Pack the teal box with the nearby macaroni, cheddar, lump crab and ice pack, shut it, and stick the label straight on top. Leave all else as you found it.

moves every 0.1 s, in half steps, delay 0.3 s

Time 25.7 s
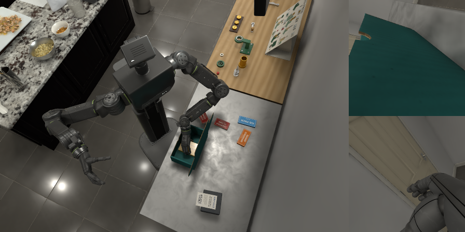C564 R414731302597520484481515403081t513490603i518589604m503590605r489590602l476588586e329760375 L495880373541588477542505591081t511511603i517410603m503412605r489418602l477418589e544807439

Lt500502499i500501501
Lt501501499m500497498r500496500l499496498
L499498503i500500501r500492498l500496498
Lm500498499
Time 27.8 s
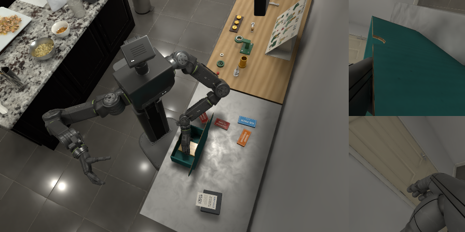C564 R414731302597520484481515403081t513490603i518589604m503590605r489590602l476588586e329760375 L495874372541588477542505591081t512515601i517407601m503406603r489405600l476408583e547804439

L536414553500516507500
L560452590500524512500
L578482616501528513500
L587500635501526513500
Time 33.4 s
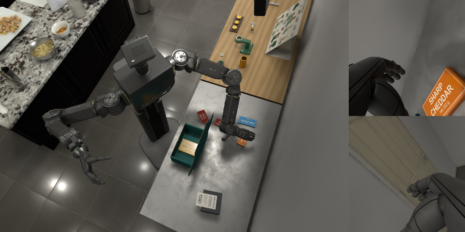C564 R414731303597520484481515403081t513490603i518589604m503590605r489590602l476588586e329760375 L585867385529586541415504553081t512512602i517409603m503409604r489409601l476411585e558785441

L507562508498502501500t500498501m500503500r500503500e480532482
L502538503m500501500
Lt500494502i500503501m500502501
L499504503t500499500i501500500m500501500
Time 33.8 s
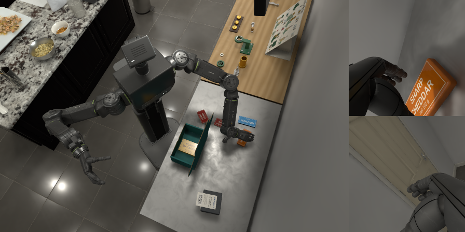C564 R414731303597520484481515403081t513490603i518589604m503590605r489590602l476588586e329760375 L587880387529586541415504553081t512509604i517414605m503414605r489414602l476414587e555792439

Lt500496501i500501500m500502500
Lt500501500i500499500m500499500
Li500498499m500499500
hold
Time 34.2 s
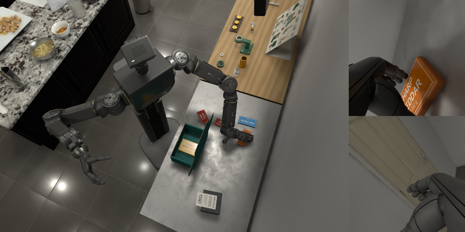C564 R414731303597520484481515403081t513490603i518589604m503590605r489590602l476588586e329761375 L587883387529587540416504553077t513505605i518417606m503416605r489414602l476415587e554793438

Lt500498500i500498499m500502500r500503500l500502501
Lt500493500i500503499m500508500r500509500l500506503
Lt500489500i500506499m500512500r500512500l501509504
Lt500490500m500511500r500512500l501509503
Lt500490500i500508499m500512500r500511500l500511502
Lt500491500i500510500m500505500r500505500l500507501
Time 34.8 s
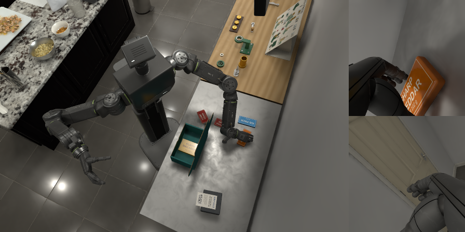C564 R414731302597520484481515403081t513490603i518589604m503590605r489590602l476588586e329761375 L587883387529587540416504553069t513501605i517420607m503419606r490420602l476418589e554793438

Lt500501500i500504500m500500499r500504500l500505500
Li501500500m500501500r500503500l500503500
Lt500496500i500501500m500503500
Lt501489500i500504500m500504500
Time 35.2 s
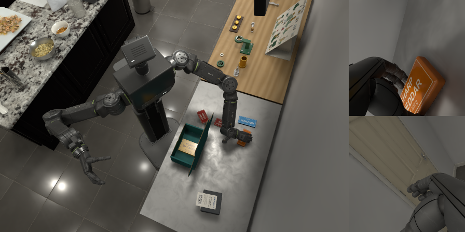C564 R414731303597520484481515403081t513490603i518589604m503590605r489590602l476588586e329761375 L587883387529587540416504553052t513493605i517428605m503429606r490431602l477430592e554793438

Lt501487499i500506500
Lm500504499
L499496503t500489499i500507500m500505499l500501500
L499480503r500501500
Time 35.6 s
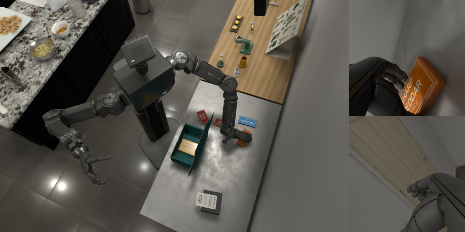C564 R414731303597520484481515403081t513490603i518589604m503590605r489590602l476588586e329761375 L587883387529587540416504553052t513493605i518429605m503429606r490434602l477432592e554793438

L501462502
L501440502
L499430503
L499432503
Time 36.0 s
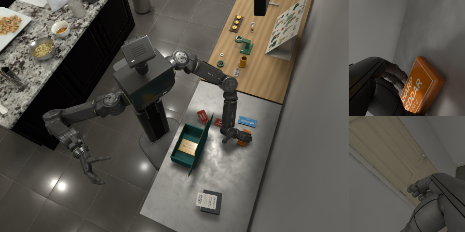C564 R414731302597520484481515403081t513490603i518589604m503590605r489590602l476588586e329761375 L587881387529587540416504553051t513492605i518429606m503429605r490435602l477433592e555791439

L499446503
L501466502
hold
hold
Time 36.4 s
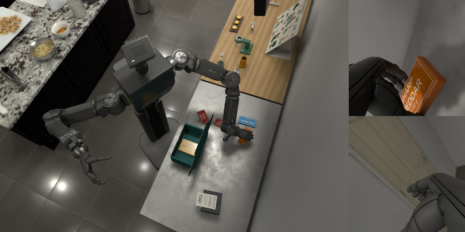C564 R414731303597520484481515403081t513490603i518589604m503590605r489590602l476588586e329761375 L587871387529587540416504554051t513492605i518429606m503429605r490435602l477433592e558786443

hold
L501490506502514499500e507486508
L502482511503530498500e513476530
L503470521504552495500e521462555
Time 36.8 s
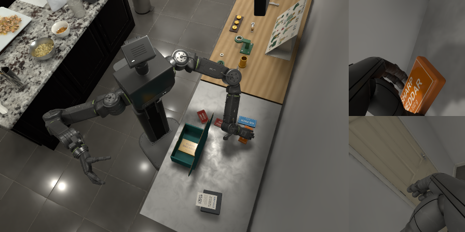C564 R414731302597520484481515403081t513490603i518589604m503590605r489590602l476588586e329761375 L587868387529587540416504553051t513492605i518429606m503429605r490435602l477433592e559785444

L501460532506566494500e523454582
L495450543506576494500e521448602
L486442550505580492500e514446617
L475438556502580492500e503446631
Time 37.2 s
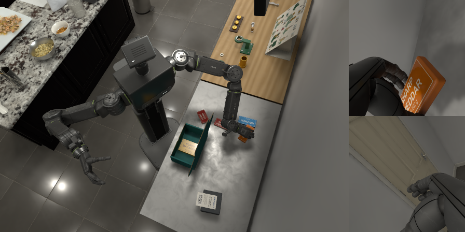C564 R414731302597520484481515403081t513490603i518589604m503590605r489590602l476588586e329760375 L588865389538586535427504568051t513492605i518429606m503429605r490435602l477433592e561782448

L467438559500576493500e491452631
L470444555500564493500e483460617
L474454546499548494500
L483472531497530495500
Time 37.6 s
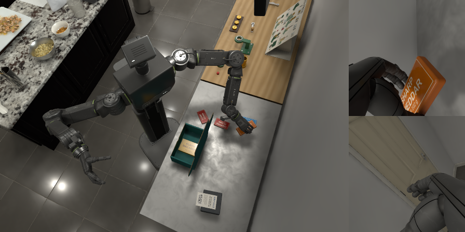C564 R415731303597520484481515403081t513490603i518589604m503590605r489590602l476588586e329761375 L586855396554583517465504593051t513492605i518429606m503429605r490435602l477433592e563773466

hold
Lt499489499
hold
L500498500
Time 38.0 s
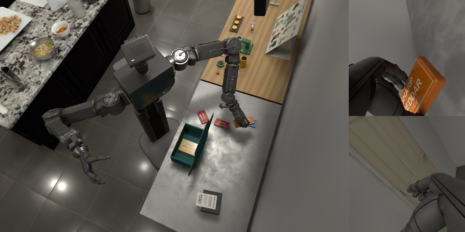C564 R414731303597520484481515403081t513490603i518589604m503590605r489590602l476588586e329760375 L582848402559581501491506599051t513493605i518429606m503429605r490435602l477433592e560767483

hold
B498498503
B492492511
B484483523
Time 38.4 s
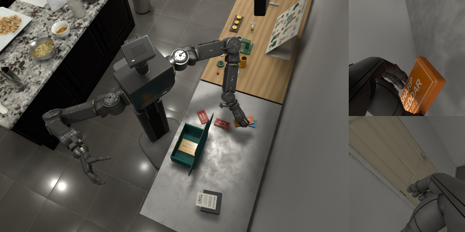C564 R415731303597520484481515403081t513490603i518589604m503590605r489590602l476588586e329760375 L582848402559581500492506599051t512493605i518429606m503429605r490435602l477433592e559767484

B476474535
B469465545
B464458554
B459453561
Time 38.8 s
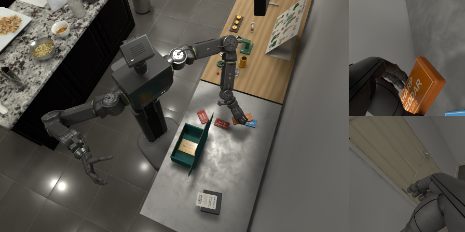C564 R417731303597521489485514402081t513490603i518589604m503590605r489590602l476588586e327760372 L579849410559581503487506599051t512493605i518429606m503429605r490435602l477433592e553767489

B457450566
B456448568
B456448567
B458451564
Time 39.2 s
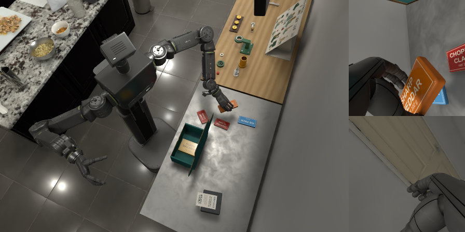C564 R413731302598520506503515401081t513490603i518589604m503590605r489590602l476588586e313760353 L553848437558581513470506595051t512493605i518429606m503429605r490435602l477433592e513767512

B461455559
B466461551
B472468542
L505502501501500502500 B479477531
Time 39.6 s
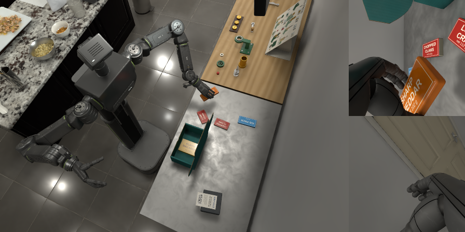C564 R411731301595520523520515403081t513490603i518589604m503590605r489590602l476588586e306760337 L528848457555580523454506589051t512493605i518429606m503429605r490435602l477433592e481767523

B487486519
hold
hold
hold
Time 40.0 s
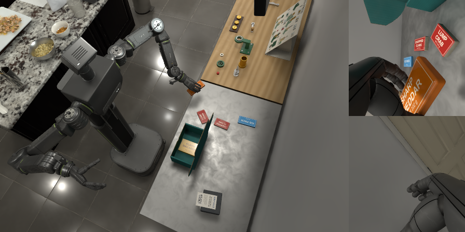C564 R410731300592520534531515406081t513490603i518589604m503590605r489590602l476588586e302760321 L507848469552580529444506583051t512493605i518429606m503429605r490435602l477433592e449767530

hold
L495496499
hold
hold
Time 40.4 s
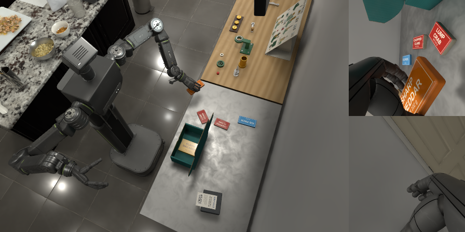C564 R412731301592521534531515406081t513490603i518589604m503590605r489590602l476588586e302760321 L509849469551581529444505583051t512493605i518429606m503429605r490435602l477433592e449767529

hold
hold
hold
hold
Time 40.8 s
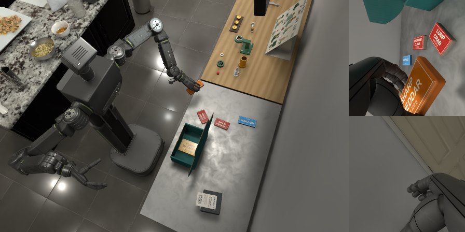C564 R411731300592520534531515406081t513490603i518589604m503590605r489590602l476588586e302760321 L508848469551581529444505583051t512493605i518429606m503429605r490435602l477433592e449767529

Lt501489499
hold
L496498493500502500500
L493500472500510500500
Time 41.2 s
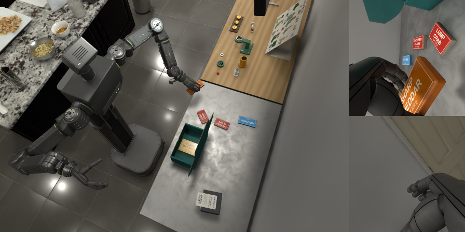C564 R412731300592520534531515406081t513490603i518589604m503590605r489590602l476588586e302760321 L508848469551581529444505583051t512493605i518429606m503429605r490435602l477433592e449767529

L488500444498518501500
L482500411499528503500
L477500383498536504500
L475502364499542505500e558508433
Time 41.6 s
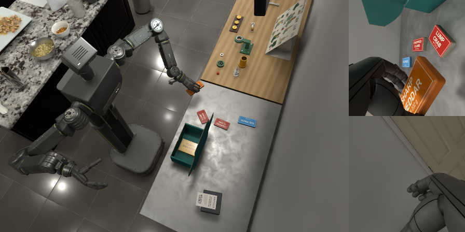C564 R411731300592520534531515406081t513490603i518589604m503590605r489590602l476588586e302760321 L508848467552581528446505584051t513493604i518429606m503429605r490435602l477433592e449767529

L474502358499546505500e561508422
L473500353499548505500e561502415
L475500352498550504500e560500404
L475500352498548504500
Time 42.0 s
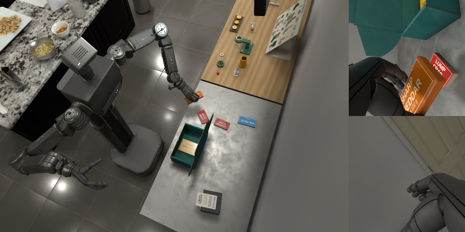C564 R411731300592520534531515406081t513490603i518589604m503590605r489590602l476588586e302760321 L505849447555582516464505593051t513493604i518429606m503429605r490435602l477433592e456769522

L475502352498548504500
L473502353500548504500
L473502353500548504500
L473500353500548504500
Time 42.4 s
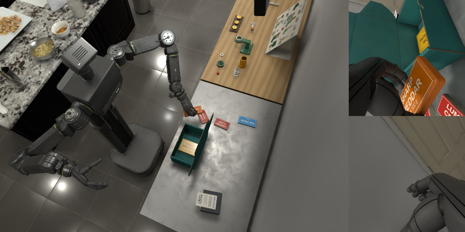C564 R411731300592520534531515406081t513490603i518589604m503590605r489590602l476588586e302760321 L502849421555584501491505600051t513493604i518429606m503429605r490435602l477433592e467769507

L474500355500546504500
L475498364502542503500
L477498379502538503500
L481496405501530502500
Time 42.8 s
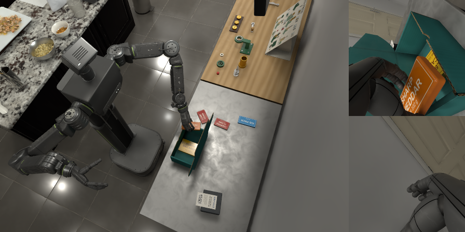C564 R411731300592520534531515406081t513490603i518589604m503590605r489590602l476588586e302760321 L499850396551585486519504598051t513493604i518429606m503429605r490435602l477433592e474768486

L486496434501522502500
L491498466500512500500
hold
hold
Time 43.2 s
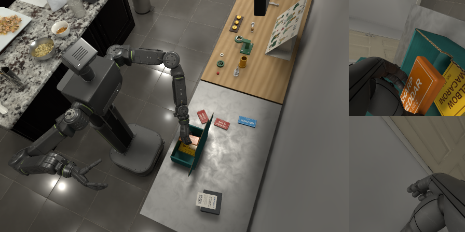C564 R411731300592520534531515406081t513490603i518589604m503590605r489590602l476588586e302760321 L495851374545586477540504592051t513493604i518429606m503429605r490435602l477433592e476764461

hold
hold
L498498501
Lt499489499m501505499
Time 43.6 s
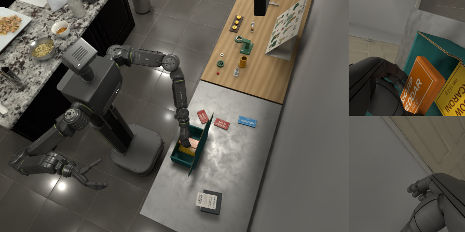C564 R411731300592520534531515406081t513490603i518589604m503590605r489590602l476588586e302760321 L495851372544586476542504591051t513493604i518429606m503429605r490435602l477433592e475764458

L499504503498502501500
L503528505498504501500
L506554506498506501500
L505580504
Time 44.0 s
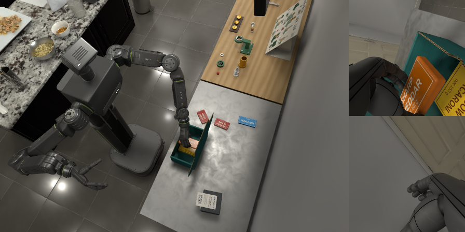C564 R411731300592520534531515406081t513490603i518589604m503590605r489590602l476588586e302760321 L495851372544586476542504590051t512493604i518429606m504429605r490435602l477433592e475764458

L501592502
L499594503500500500500
L498582504
L498564504t501488500i499506499
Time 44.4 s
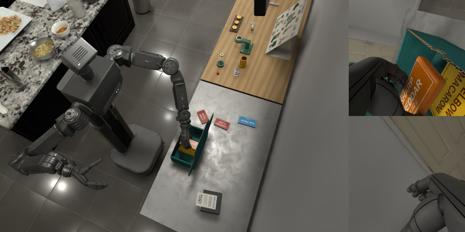C564 R411731300592520534531515406081t513490603i518589604m503590605r489590602l476588586e302760321 L496862372543587474545505589051t512493604i518429606m504429605r490435602l477433592e473775457

L498544504
L498524504
hold
hold
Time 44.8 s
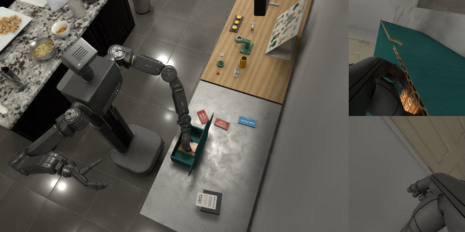C564 R411731300592520534531515406081t513490603i518589604m503590605r489590602l476588586e302760321 L496874372543587474545504589051t512493605i518430605m504429605r490435602l477433592e469786454

hold
Lt501492500i500504500m500503500
Lt500498500i500501500m500501500
Lt500501500i500499500m500499500r500499500l500499500
Lt500501500i500498500m500499500r500498500l500498500
Lt500502500i500498500m500498500r500497500l500497500
Lt500503500i500497500m500497500r500497500l500497500
Lt500506500i500493500m500493500r500491500l500494500
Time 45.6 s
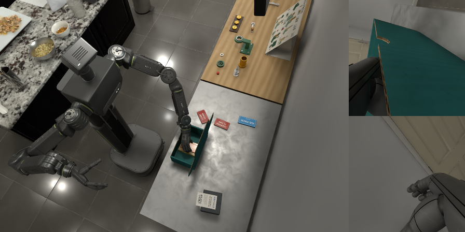C564 R411731300592520534531515406081t513490603i518589604m503590605r489590602l476588586e302760321 L496876372543587474545504589054t512494605i517428605m504428605r490434602l477432592e469787454

Li500494500m500494500r500488500l500492499
hold
Li500499500l500494498
hold
hold
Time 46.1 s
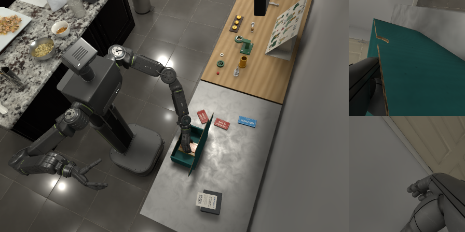C564 R411731300592520534531515406081t513490603i518589604m503590605r489590602l476588586e302760321 L496876372543587474545504589066t512500605i517421605m504422605r489424602l476424591e469787454

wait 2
L499492503
L499472503
L499444503
L499410503
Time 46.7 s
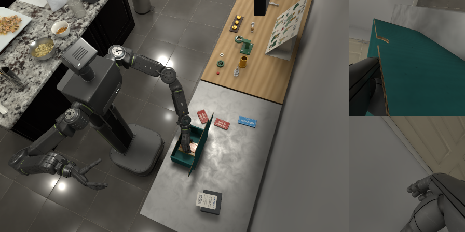C564 R411731300592520534531515406081t513490603i518589604m503590605r489590602l476588586e302760321 L496876372543587474545504589067t512501605i518421605m504421605r489421602l476420590e469787454

L497390507
L492382521500494500500
L478394546499488498500
L458424583496476498500
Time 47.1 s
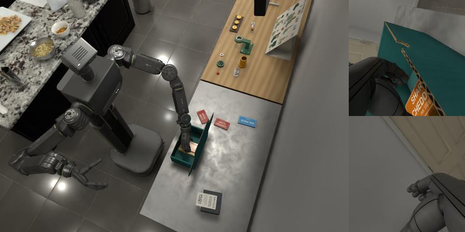C564 R411731300592520534531515406081t513490603i518589604m503590605r489590602l476588586e302760321 L496866372543586474545504589067t512501605i518421605m504421605r490421602l476420590e473776457

L443456615494470494500e505498641
L434476639491472493500
L432486647491482493500
L433498649491500496500
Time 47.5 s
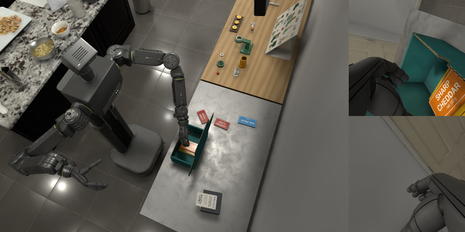C564 R411731300592520534531515406081t513490603i518589604m503590605r489590602l476588586e302760321 L493851378546586476539504592067t512501605i517421605m504421605r489421602l476420590e476766466

L432510647493516497500
L431526646495534499500
L428538645496546498500
L427550643499558498500
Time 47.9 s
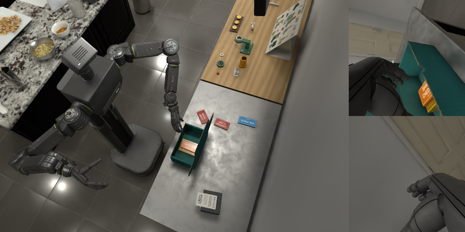C564 R411731300592520534531515406081t513490603i518589604m503590605r489590602l476588586e302760321 L480848404551583477529508595067t512501605i518421605m504421605r490421602l476420590e469771500

L428556641502566496500
L434556632504570495500
L440552619504568495500
L453544598505558497500
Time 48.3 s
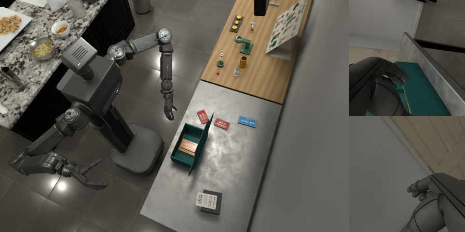C564 R411731300592520534531515406081t513490603i518589604m503590605r489590602l476588586e302760321 L469853423546581465549510587067t512501605i518421605m504421605r490421602l476420590e460773517

L466534572506544499500
L479520543504526500500
L490510522
hold
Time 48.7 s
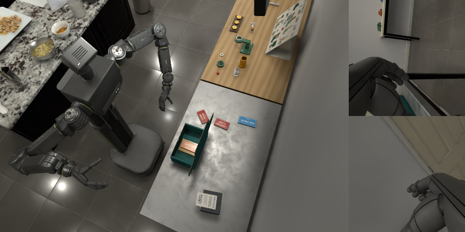C564 R411731300592520534531515406081t513490603i518589604m503590605r489590602l476588586e302760321 L459861442533581451578506562067t512501605i518421605m504421605r490421602l476420590e451772526

hold
hold
hold
B503503497
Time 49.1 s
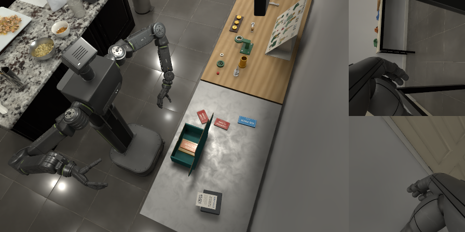C564 R411731300592520534531515406081t513490603i518589604m503590605r489590602l476588586e302760321 L456863447527582449584505553067t512501605i518421605m504421605r490421602l476420590e451772527

L498500501 B511510492
B521519484
B531527476
B539534470
B545539466
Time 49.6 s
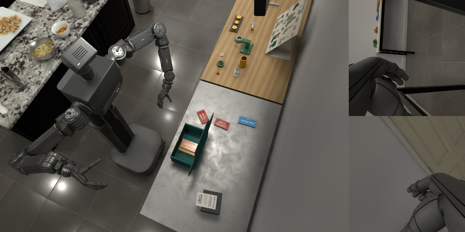C564 R411731300592520533530515406081t513490603i518589604m503590605r489590602l476588586e303760322 L457863447527582449585505553067t512501605i518421605m504421605r490421602l476420590e454772526

B549542463
B550542461
B549542462
B545539465
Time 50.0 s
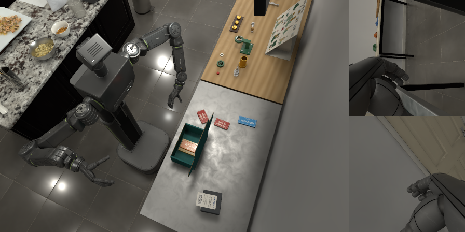C564 R421731303595520525523514404081t513490603i518589604m503590605r489590602l476588586e314760333 L478863446523582447589505546067t512501605i518421605m504421605r490421602l476420590e480772525

B540535469
B533528475
B524521482
B513512490
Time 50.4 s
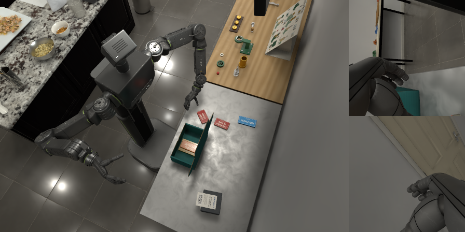C564 R434731304597521514511515402081t513490603i518589604m503590605r489590602l476588586e332760349 L508864439516582445594505535067t512501605i518421605m504421605r490421602l476420590e523772517

hold
hold
hold
hold
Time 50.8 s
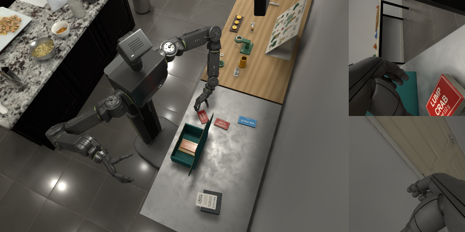C564 R440731305597521509506515401081t513490603i518589604m503590605r489590602l476588586e338760353 L520864436513582444595506530067t512501605i517421605m504421605r490421602l476420590e534772514

hold
hold
hold
hold
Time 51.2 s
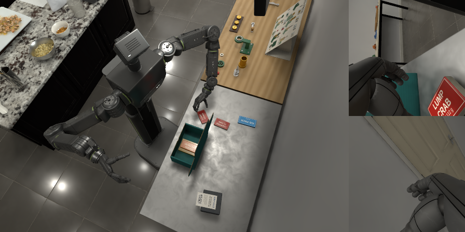C564 R437731305598520509506515401081t513490603i518589604m503590605r489590602l476588586e338760353 L518863436514582444595505530067t512501605i518421605m504421605r490421602l476420590e534772514

hold
hold
hold
hold
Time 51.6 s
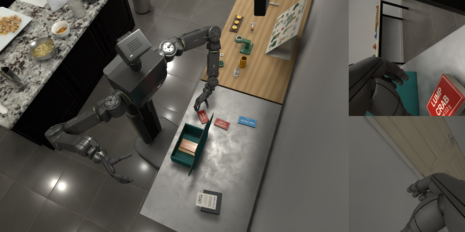C564 R439731305597520509506515401081t513490603i518589604m503590605r489590602l476588586e338760353 L519864436513582444595505530067t512501605i518421605m504421605r490421602l476420590e534772514

L503518493t500503500i500497500m500497500r500497500l500498499
L504536484t500507499i500494500m500492500r500492500l500494497
L510556473i500494500
L509568469499498498500i500496500
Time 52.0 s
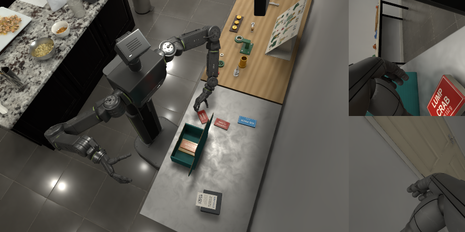C564 R438731305597520509506515401081t513490603i518589604m503590605r489590602l476588586e338760353 L519863436513582444595505530067t512501605i518421605m504421605r490421602l476420590e534772514

L510568473m500499500
L506562483
L502552492
L499542498
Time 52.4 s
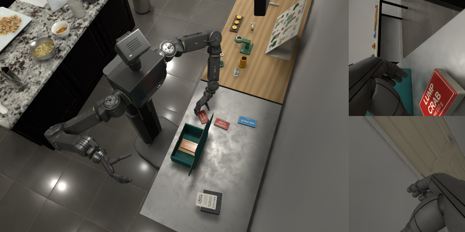C564 R439731305597520509506515401081t513490603i518589604m503590605r489590602l476588586e338760353 L520873432514582444595505531081t512507604i518413605m504413605r489413602l476414587e536780506

L498526501502500499500
hold
hold
hold
